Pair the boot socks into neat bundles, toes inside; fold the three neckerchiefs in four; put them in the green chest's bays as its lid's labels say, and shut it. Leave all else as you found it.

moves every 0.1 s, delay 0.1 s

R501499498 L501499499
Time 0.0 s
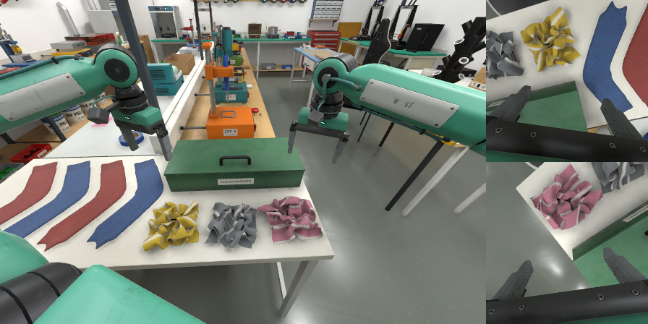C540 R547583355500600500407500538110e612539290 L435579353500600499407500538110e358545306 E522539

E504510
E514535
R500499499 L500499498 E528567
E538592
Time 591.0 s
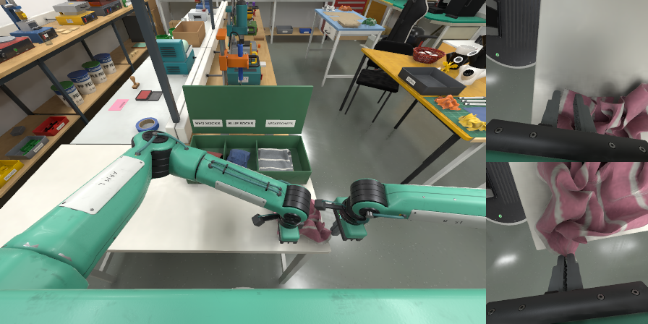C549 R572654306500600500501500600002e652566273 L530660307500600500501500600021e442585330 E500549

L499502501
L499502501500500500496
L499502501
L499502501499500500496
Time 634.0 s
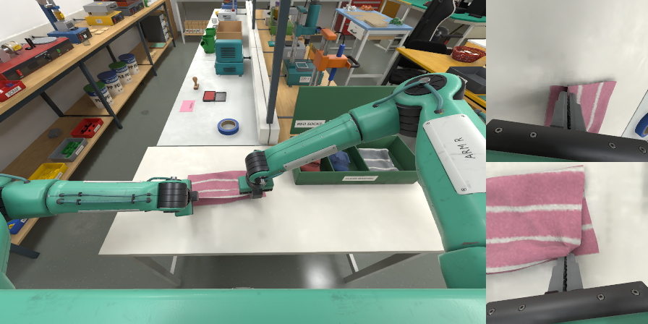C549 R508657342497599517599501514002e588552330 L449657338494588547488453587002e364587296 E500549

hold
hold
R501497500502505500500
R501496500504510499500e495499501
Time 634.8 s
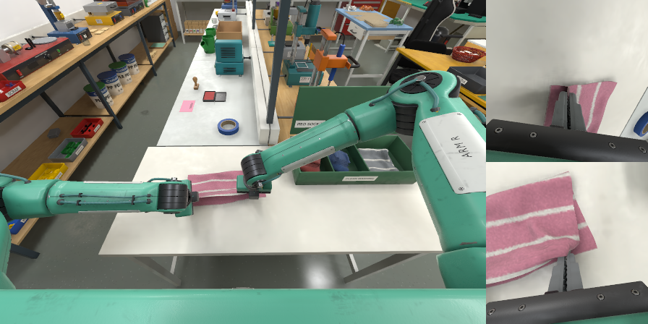C549 R508654342503597525600499493002e585551331 L449658338494588547488453587002e364587296 E500549

R500491499505511499500e495500501
R500492499505512499500e492499502
R501492500505512499500
R501495499505511500500
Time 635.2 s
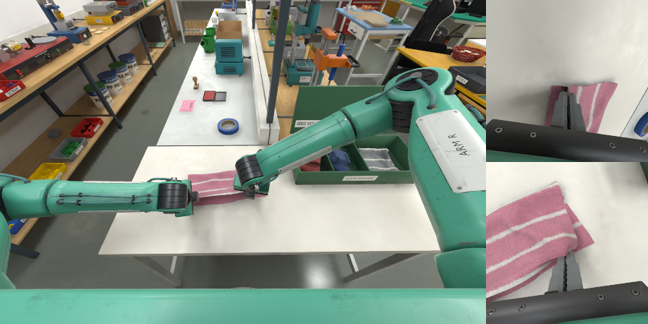C549 R508651342509595531597499475002e582550331 L449658338494588547488453587002e364587296 E500549

R501498499503507500500
hold
L501499499500500500500
hold
R502500499500500500512
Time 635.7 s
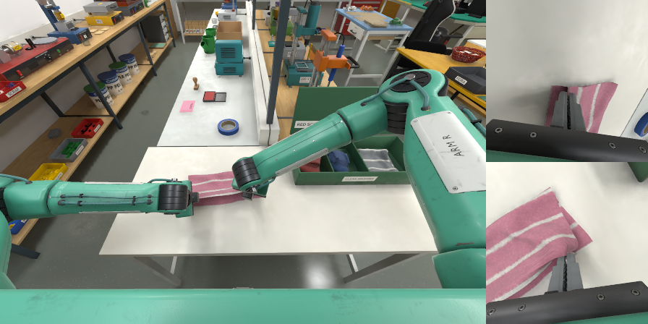C549 R508651342511594533595500469003e581551332 L449658338494588546488453588002e364587296 E500549

R504500500
R506499500500499500517
R507499500
R508499499
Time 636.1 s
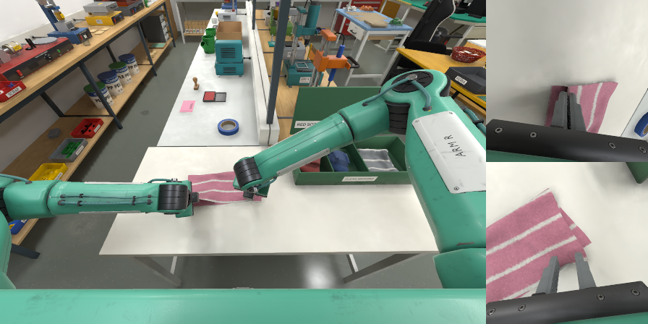C549 R509651342510594533595500470030e583551331 L449658338494588546488453588002e364587296 E500549

R507499499
R505499499500499500500
R503496498498496501500
R502491496496492501500 L500499499
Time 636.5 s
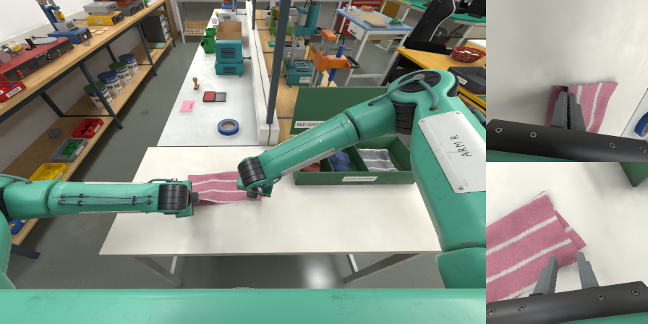C549 R511651342510594532596500472030e586550331 L449658338494588546488453588002e364587296 E500549

R502487494494490501500
R503484492494490501500
R502486492494490501500
R501489494494491501500
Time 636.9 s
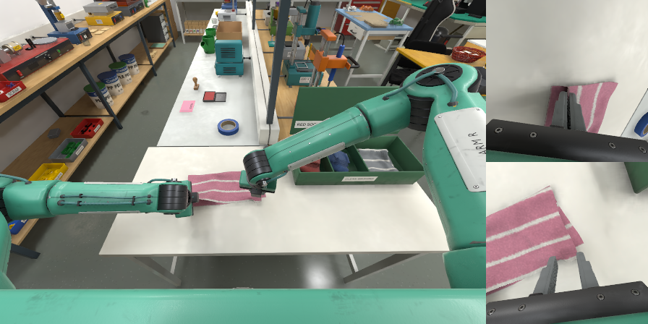C549 R512646340505596526599499484030e590547329 L449658338494588546488453588002e364587296 E500549

R501494496496494501500
hold
hold
hold
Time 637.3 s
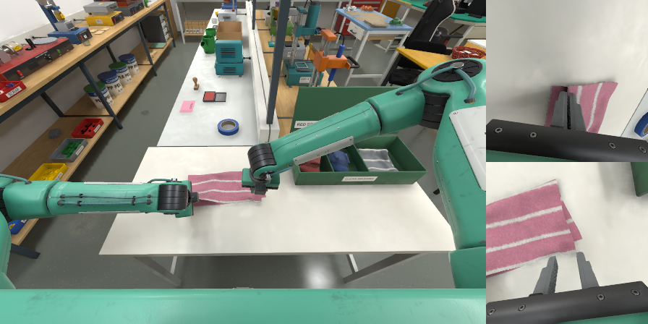C549 R512643339502598521600500493030e593545328 L449658338494588546488453588002e364587296 E500549

R500500499499492499500
R500500498498484498500
R501500498498481498500
R501500498498481498500
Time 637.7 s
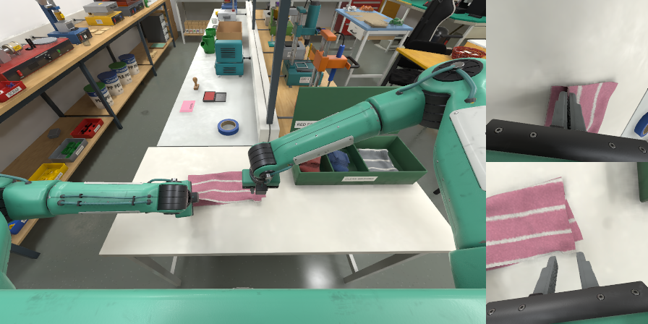C549 R512644339501598519600498504030e593544328 L449658338494588546488453588002e364587296 E500549

R500501498498481498500e498495500
R500501498498481498500
R500501498498481498500
R501502497498481498500
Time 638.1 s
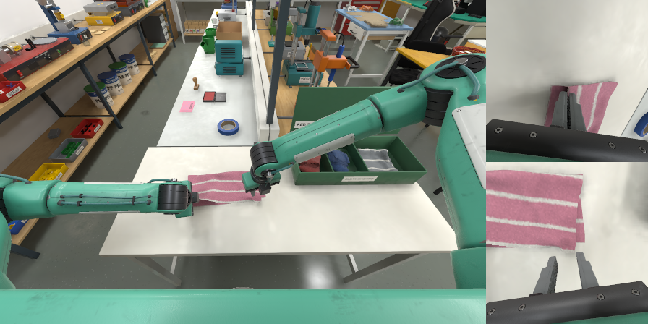C549 R512644338498599516593496536030e593543327 L449658338494588546488453588002e364587296 E500549

R501502497498481498500
R501502497498481497500
R501502497498482497500
R501502497498482498500e496498501
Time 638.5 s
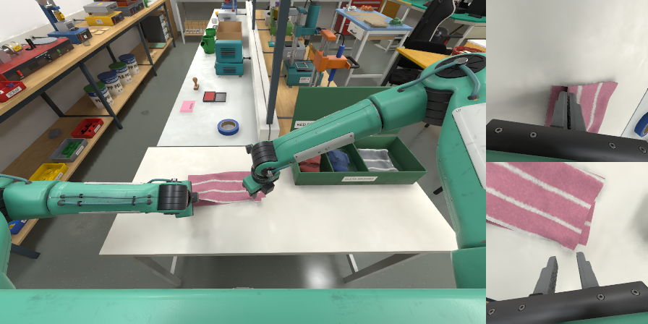C549 R512646337498599512579494561030e592542328 L449658338494588546488453588002e363587296 E500549

R501502497498481498500
R501503498498481498500
R501504498498481498500
R501503498498481498500
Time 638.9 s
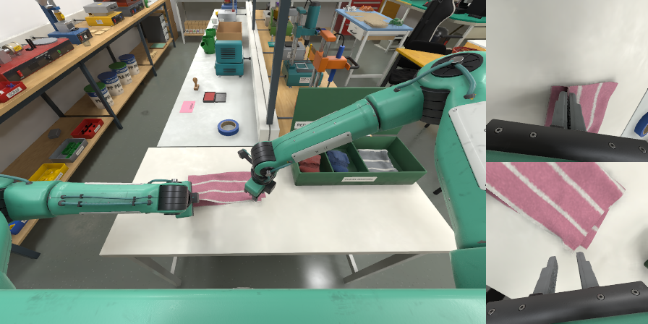C549 R512648337498600508558494581030e592542328 L449659338494588546488453588002e364588296 E500549

R501503497498481498500
R501504497498482498500
R501505498499485498500
R500506500499487499500
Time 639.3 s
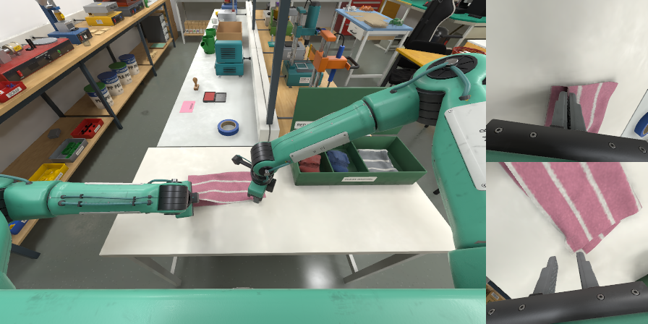C549 R512649336500600505534495594030e590543328 L449659338494588546488453588002e364588296 E500549

R500508500499488500500e497504501
R501509500499489500500
R501508499499489499500
R501508499499488499500
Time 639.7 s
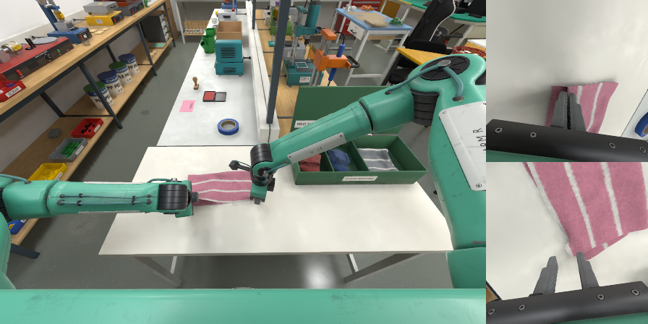C549 R512652336500600504518497598030e589544329 L449658338494588546488453588002e364587296 E500549

R500507499500489500500
R500505499500489500500
R501502499
R501500499499498500500
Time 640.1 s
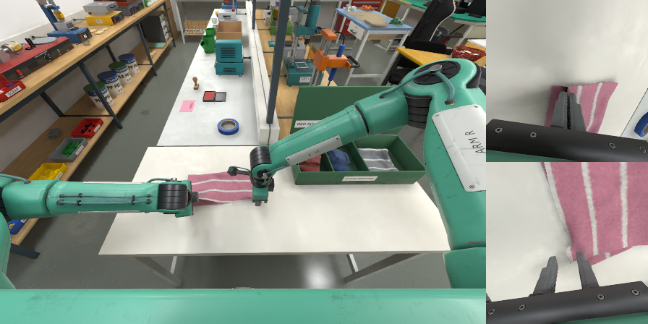C549 R512655336500600503500497600030e588546329 L449658338494588546488453588002e363587296 E500549

hold
hold
R501502500501500500500
R502506500502500500500
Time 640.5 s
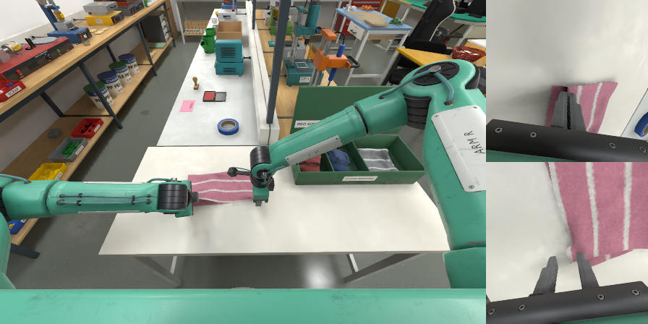C549 R512655336500600502499498600030e588546329 L449658338494588546488453588002e363587296 E500549

R503507500
R502506501501500500500
R501504501
hold
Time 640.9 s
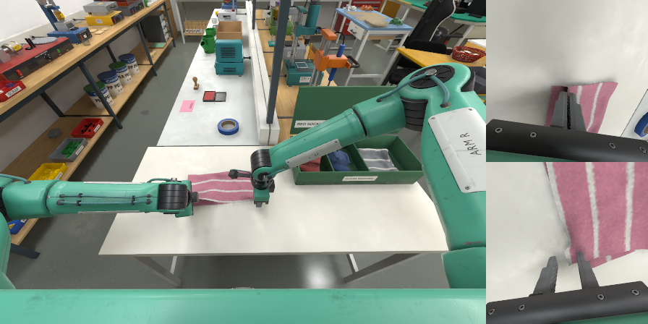C549 R513658337500600504499496600030e588548330 L449658338494588546488453588002e363587296 E500549

R501499499
hold
hold
R501501499
R501502499
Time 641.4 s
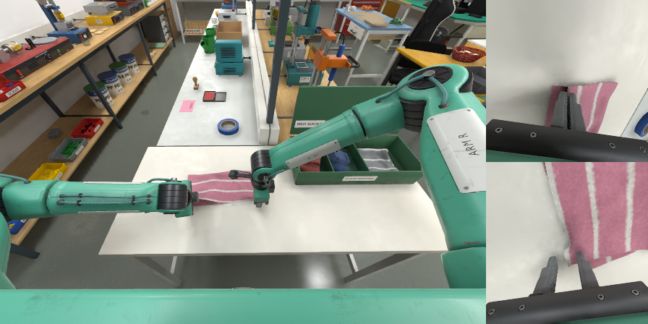C549 R513659337500600504499496600030e588548330 L449658338494588546488453588002e363587296 E500549

R500502499
R500502499
R501502499
R501502499
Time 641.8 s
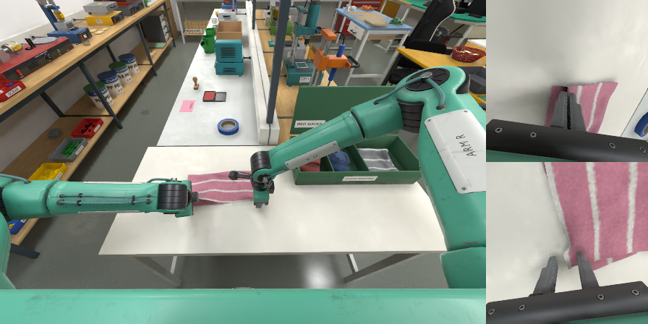C549 R513660337500600504499496600030e588549330 L449658338494588546488453588002e364587296 E500549

R501502499
R501503499
R501503499
hold
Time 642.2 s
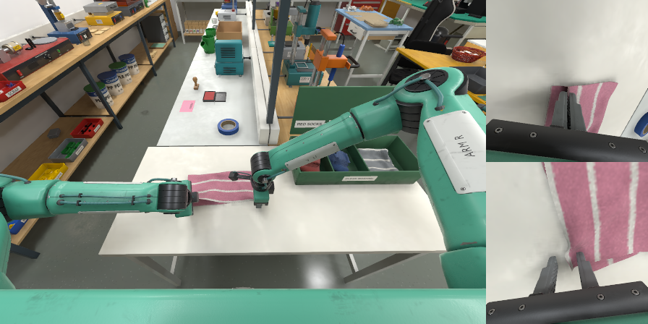C549 R513660338500600504499496600030e588549330 L449658338494588546488453588002e364587296 E500549

R501503499500500500500
hold
R501502499
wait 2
R501502500500500500496
hold
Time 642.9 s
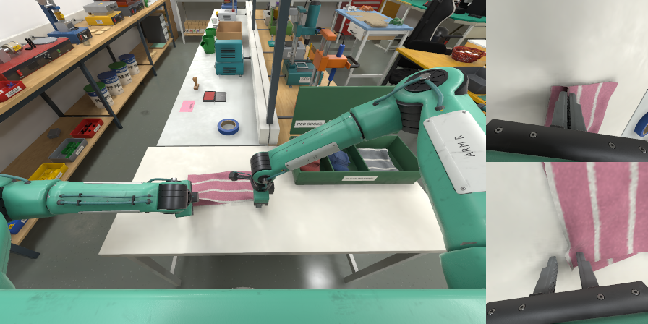C549 R513660337500600505499495600030e588549330 L449658338494588546488453588002e364587296 E500549

R501501501499500500495
R501501501
R501502501500500500495
R501501502
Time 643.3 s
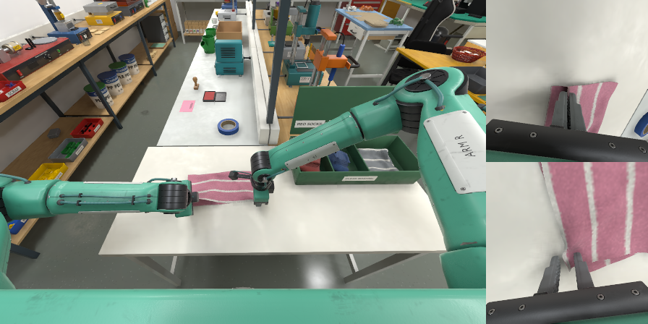C549 R513660338500600505499495600017e588549330 L449658338494588546488453588002e364587296 E500549

R501501501499500500495
R501502501
R501501501500500500497
R501501502
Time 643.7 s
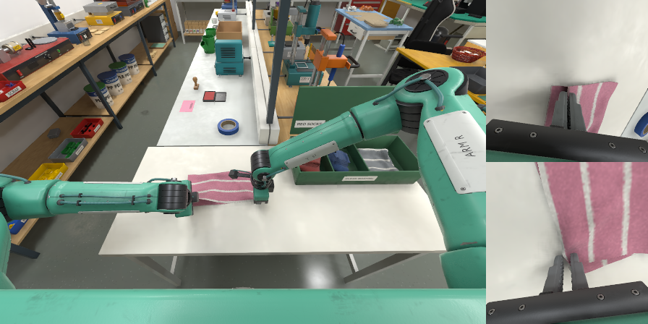C549 R513660339500600504499496600012e588550330 L449658338494588546488453588002e364587296 E500549

R501502502500500500497
R501501502
R501501501
R501501501
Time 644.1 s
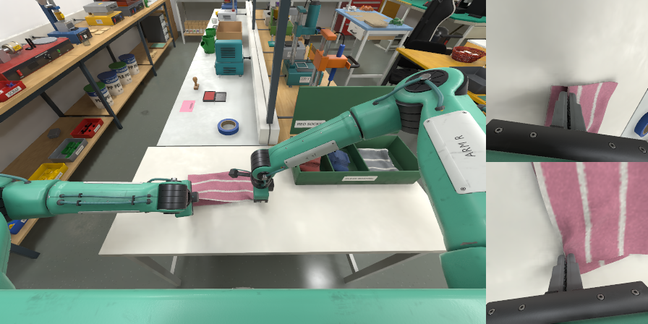C549 R513660340500600504499496600002e588550330 L449658338494588546488453588002e364587296 E500549

hold
R501502500
hold
R501501499
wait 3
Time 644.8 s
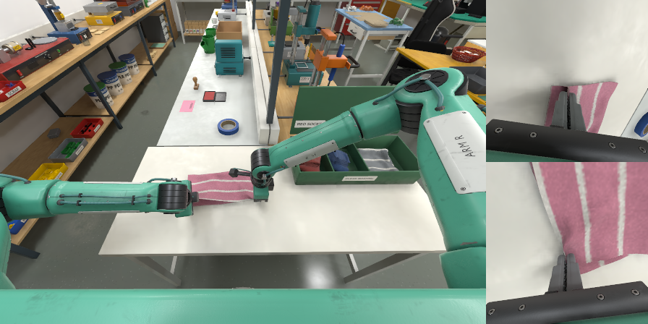C549 R513660341500600505499495600002e588550330 L449658338494588546488453588002e364587296 E500549

hold
hold
hold
hold
hold
hold
hold
R501502499
hold
R501501499
hold
hold
hold
hold
hold
hold
hold
hold
R501502499
hold
R501501499
hold
hold
hold
hold
hold
hold
hold
R501502499
hold
R501501499
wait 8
R501502499
hold
R501501499
hold
hold
hold
R501498502502498500500 L501498501498500500500
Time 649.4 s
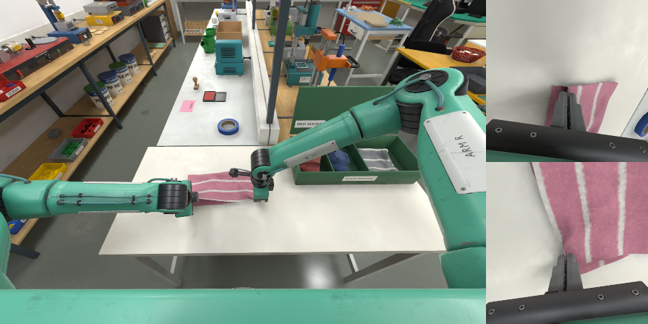C549 R513660341500600504499496600002e588550330 L449658338494588546488453588002e364587296 E500549

R501493506503495500500 L500495503495500500500
R502486510504494500500 L500492507494500499500
R502481512504494501500 L499489509494499499500
R502479514504494501500 L499487511494499499500
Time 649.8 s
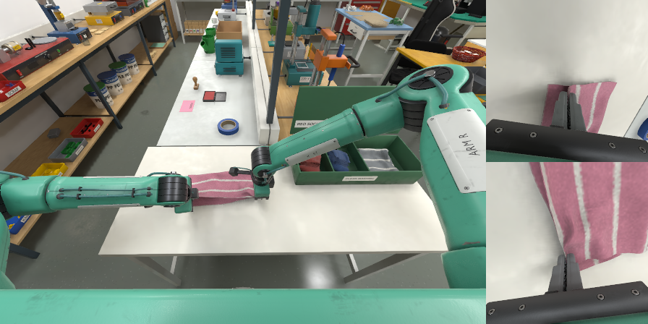C549 R513657343500600508493492599002e589547329 L449656340495591541488459590002e364585297 E500549

R502478516504494500500 L499485513494499499500
R501477518501496500500 L499483515494500500500
R499476520498499500500e498489499 L498480516493500500500
R497476522496500499500 L498478518492500499500
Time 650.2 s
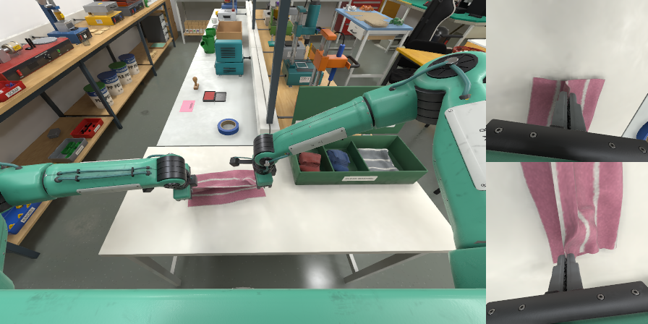C549 R514648351498599512485487598002e591542328 L448650346495595532486467594002e364580299 E500549

R496475525496500499500 L497476520492500499500
R496479525497500499500 L496479521493500499500
R496483526497500500500 L497482521493500499500
R497488527497500500500 L497487523493500499500
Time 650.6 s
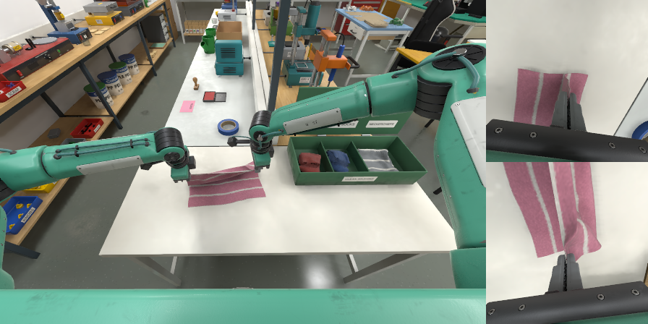C549 R512638363499600506485494599002e588539328 L446641356497598520486480597002e366574303 E500549

R497492528 L497491525494500499500
R496495530499500500500 L496493528495500499500e513495513
R496496531499500500500 L496494528495500500500e514494514
R496496530498500499500 L497495526495500499500
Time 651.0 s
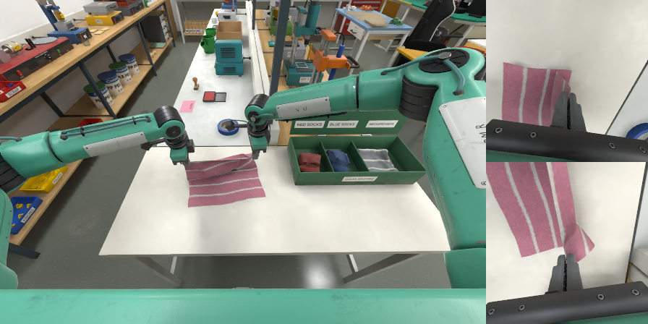C549 R510635376499600503486497599002e583543330 L445637367499599511486489598002e371572308 E500549

R496496526 L497495523494500499500
R497496519499500500500 L497495517494500500500
R499495511 L499494510495500500500
R501493502501500500500 L501493501499500500500
